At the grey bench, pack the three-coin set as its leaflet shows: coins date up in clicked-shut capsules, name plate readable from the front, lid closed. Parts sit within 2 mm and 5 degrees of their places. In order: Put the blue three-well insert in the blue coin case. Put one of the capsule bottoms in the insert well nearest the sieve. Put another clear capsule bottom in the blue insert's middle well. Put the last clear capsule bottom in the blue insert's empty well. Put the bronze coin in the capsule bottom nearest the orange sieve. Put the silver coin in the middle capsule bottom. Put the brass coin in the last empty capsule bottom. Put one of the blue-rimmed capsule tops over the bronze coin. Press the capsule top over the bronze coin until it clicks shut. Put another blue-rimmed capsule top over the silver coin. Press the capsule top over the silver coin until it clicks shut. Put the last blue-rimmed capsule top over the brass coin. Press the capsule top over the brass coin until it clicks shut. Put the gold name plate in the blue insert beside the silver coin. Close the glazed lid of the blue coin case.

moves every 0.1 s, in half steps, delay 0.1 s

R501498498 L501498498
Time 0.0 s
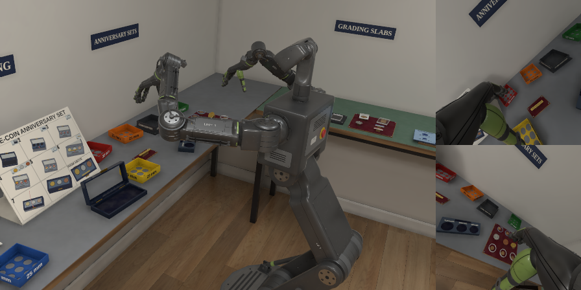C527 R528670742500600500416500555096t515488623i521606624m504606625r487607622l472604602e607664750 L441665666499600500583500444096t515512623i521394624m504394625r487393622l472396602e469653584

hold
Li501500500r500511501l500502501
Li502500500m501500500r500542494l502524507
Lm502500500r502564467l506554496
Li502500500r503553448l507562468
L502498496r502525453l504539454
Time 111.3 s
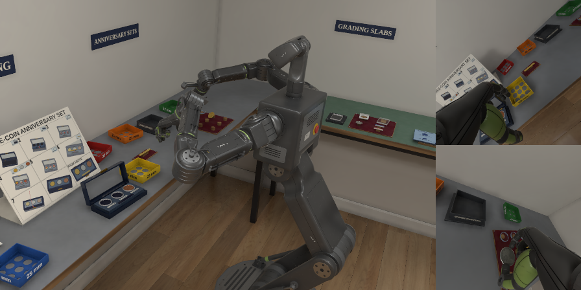C527 R479705745506600503455500589022t517521607i517571608m506545563r490543556l478542551e559647746 L464687617500600499585500448077t515499625i524407625m506407625r490460566l478461560e487664531

B498546568
B498550574
B498552577
B498552578
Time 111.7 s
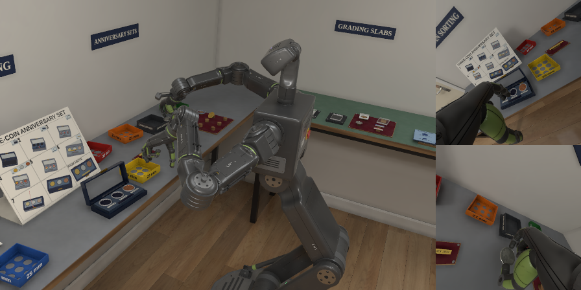C527 R449704704506600505438500579022t517521607i517571608m506545563r490543556l478542551e528647722 L459687577500600499594500466077t515499625i524407625m506407626r490460566l478461560e499664497

B497552578
B497550575
B498547569
B499542562
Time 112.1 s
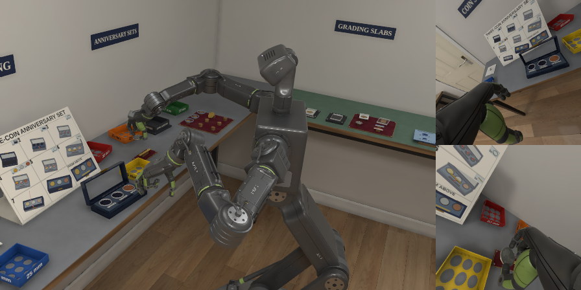C527 R425704651505600506422500562022t517521607i517571608m506545563r490543556l478542551e497647687 L464687529500600500599500489077t515499625i524407625m506407626r490460566l478461560e521664462

B499537554
B499530544
B500522533
B500513521
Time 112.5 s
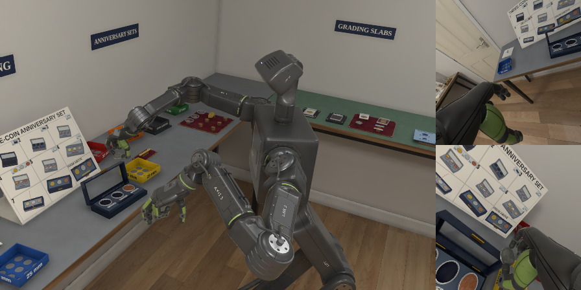C527 R415704610503600507413499549022t517521607i517571608m506545563r490543556l478542551e481647659 L474687497500600500600500505077t515499625i524407625m506407625r490460566l478461560e541664440

B500506509
hold
hold
hold
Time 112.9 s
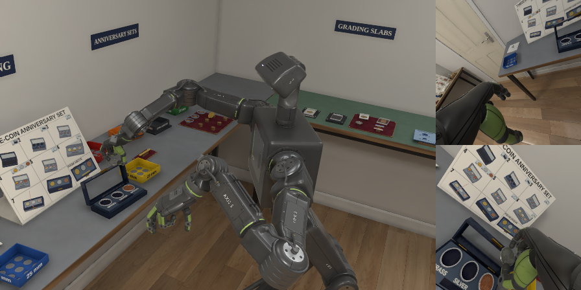C527 R414704602503600507411500545022t517521607i517571608m506545563r490543556l478542551e478647652 L478687490500600500600500509077t515499625i524407625m506407625r490460566l478461560e546665435

hold
hold
hold
hold
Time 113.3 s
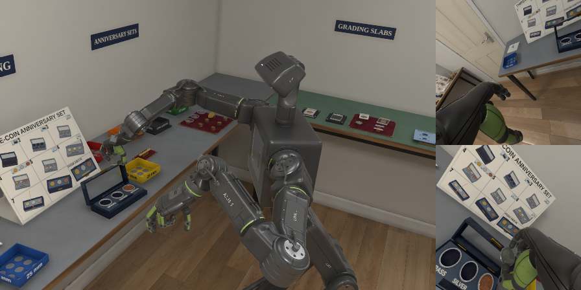C527 R414704602503600507411500545022t517521607i517571608m506545563r490543556l478542551e478647651 L478687490500600500600500509077t515499625i524407625m506407626r490460566l478461560e547664435

hold
R516514490500506500500
R531530477503514499500
R539536470504524497500
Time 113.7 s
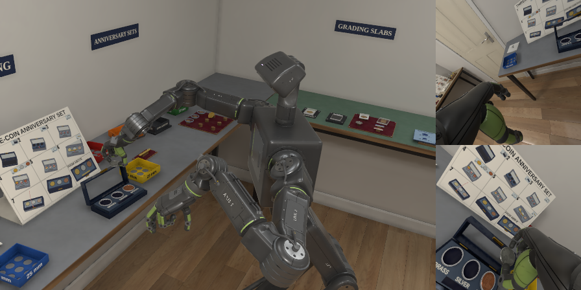C527 R416706600503600507412500548022t517521607i517571608m506545563r490543556l478542551e478647651 L478687490500600500600500509077t515499625i524407625m506407626r490460566l478461560e547664435

R536534471504532495500
R535534473504536495500
R534534476504536495500
R530542479505536494500
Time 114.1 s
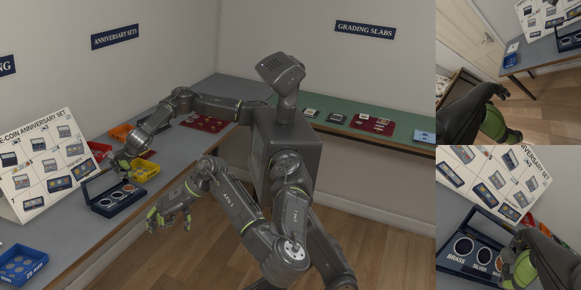C527 R424714594508599509426500567022t517521607i517571608m506545563r490543556l478542551e474651641 L478687490500600500600500509077t515499625i524407625m506407626r490460566l478461560e547664435

R522550482504532495500
R504548495502520496500
R487538509501508498500
R484526515
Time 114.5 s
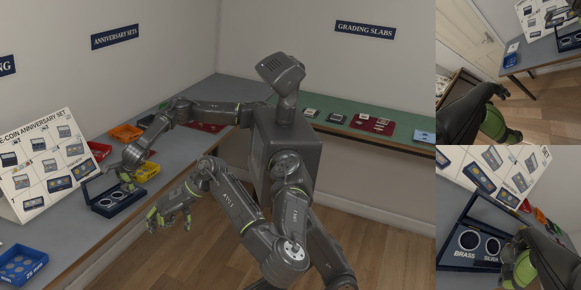C527 R427724591513599510440500580022t517521607i517571608m506545563r490543556l478542551e473658632 L478687490500600500600500509077t515499625i524407625m506407625r490460566l478461560e547664435

R490514511
R496506505
R499500502t501504499i500494498r499500500
hold
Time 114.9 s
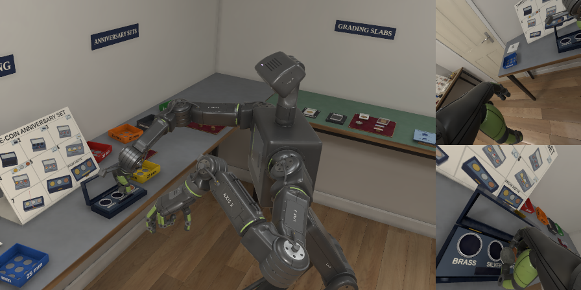C527 R424728592513599510440500580022t517521607i517571608m506545563r490543556l478542551e473660631 L478687490500600500600500509077t515499625i524407625m506407625r490460566l478461560e547664435

hold
hold
R487506498499500502500
R477514493
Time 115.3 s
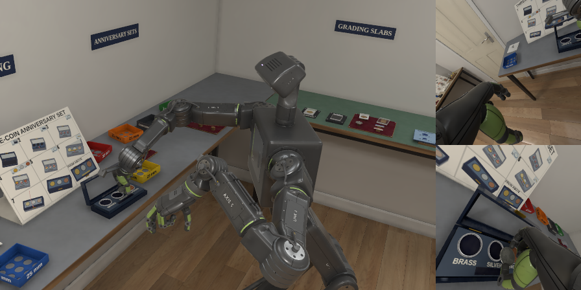C527 R424728592513599510440500580022t518521607i517571608m506545563r490543556l478542551e473660631 L478687490500600500600500509077t515499625i524407625m506407625r490460566l478461560e547664435

R480516490499500502500
R487512494 L502498501
R495508497
R500504500
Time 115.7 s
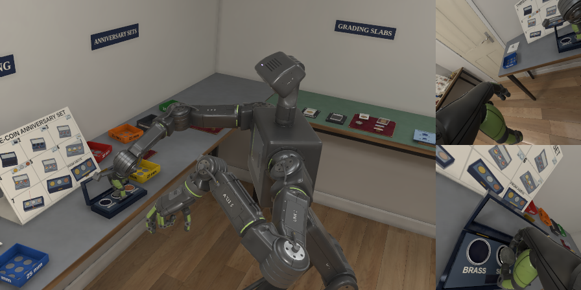C527 R420731590512599509440500580022t518521607i517571608m506545563r490543556l478542551e472662627 L477687490500600500600500509077t515499625i524407625m506407625r490460566l478461560e547664435

R500500500
R498500499
R498498499
hold
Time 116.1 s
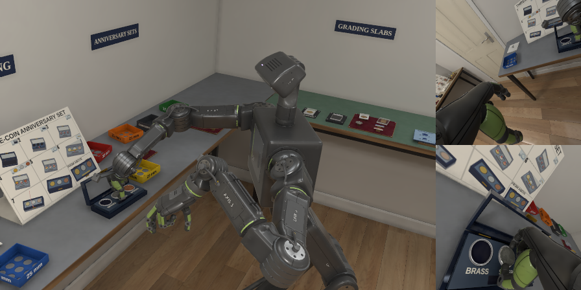C527 R419732590512599509440500580022t518521607i517571608m506545563r490543556l478542551e472663626 L478687490500600500600500509077t515499625i524407625m506407626r490460566l478461560e547664435

hold
hold
Rt500502499i501497499
Rt499500500i500499500
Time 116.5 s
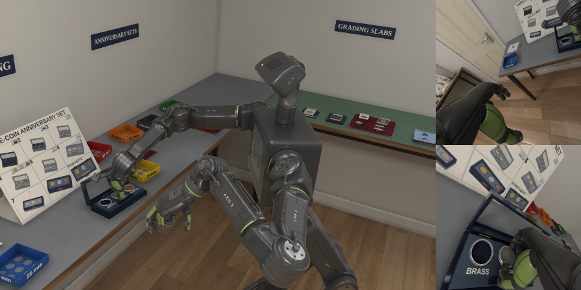C527 R419732590512599509440500580022t518521607i517571608m506545563r490543556l478542551e472663625 L478687490500600500600500509077t515499625i524407625m506407626r490460566l478461560e547664435

Rt500498500i500502500
Rt500497500i500503500
Ri499504500m500500501
Rt500499500m500499505r500499502l500499501
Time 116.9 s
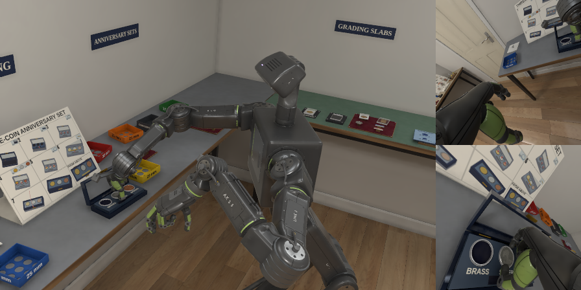C527 R419732590512599509440500580025t517519607i517573608m506545563r490543556l478542551e472663625 L478687490500600500600500509077t515499625i524407625m506407626r490460566l478461560e547664435

R501494503t499501499m500499506r500498506l501498505
R503488504i500500499m500500506r500499505l500498504
R510476498m500500506r501497505l501499506
R522464491m500499505r501498504
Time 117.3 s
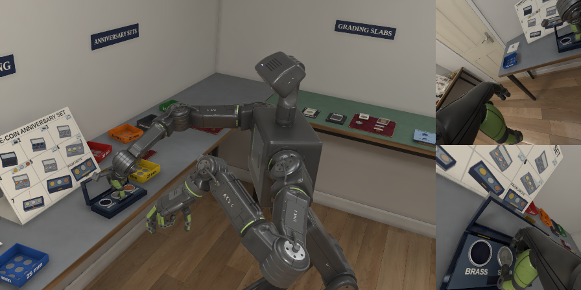C527 R419730590512599509440500580025t517519606i516574608m506545569r490541561l478540555e472662626 L478687490500600500600500509077t515499625i524407625m506407626r490460566l478461560e547664435

R521448501497496501500t500498500i500502500m500499504l501500504
R510436529496488503500r500500502
R495432556496482503500
R482438574496474505500r499501501
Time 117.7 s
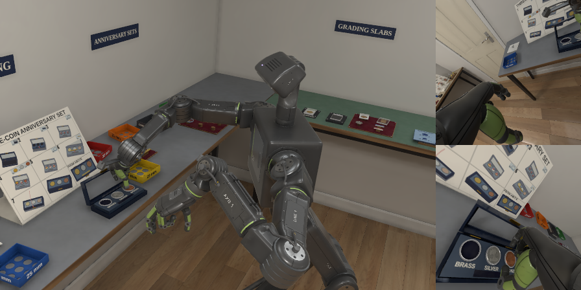C527 R422719592510599509436500576027t516518606i516576607m506544574r491539564l479539559e473656632 L478687490500600500600500509077t515499625i524407625m506407626r490460566l478461560e547664435

R475444579495472506500
R476448577495476506500r500501501
R481456562496484503500
R485468544499490502500
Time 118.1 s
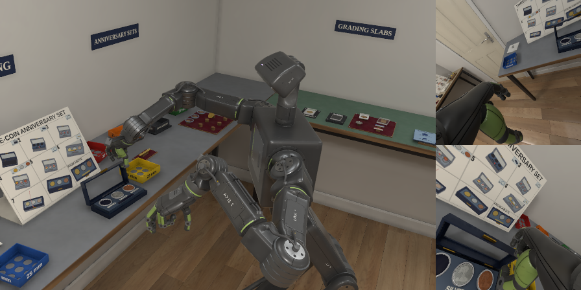C527 R416708608505600506423500564027t517518606i516576607m506544574r490540565l479539559e477648650 L478687490500600500600500509077t515499625i524407625m506407625r490460566l478461560e547664435

R492482525
R497490512
hold
hold
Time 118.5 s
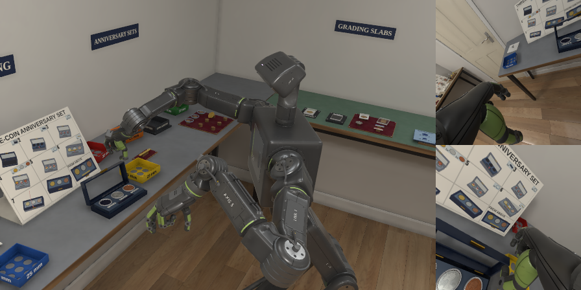C527 R414704613504600507421499561027t517518606i516576607m506544574r490540566l479539559e480647655 L478687490500600500600500509077t515499625i524407625m506407626r490460566l478461560e547664435

hold
B500498497
B501491490
B501480479
B501470467
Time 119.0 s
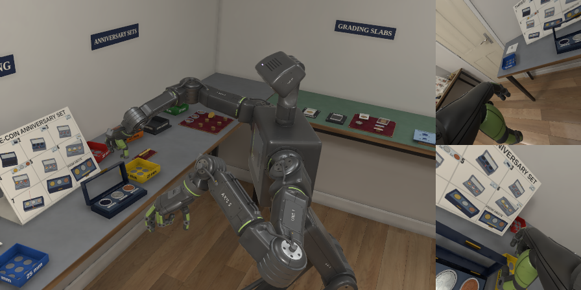C527 R415704617504600507422499563027t517518606i516576607m506544574r490540566l479539559e481646657 L476687493500600500600500507077t515499625i524407625m506407626r490460566l478461560e545664437

B501460456
B502453447
B502446440
B501441434
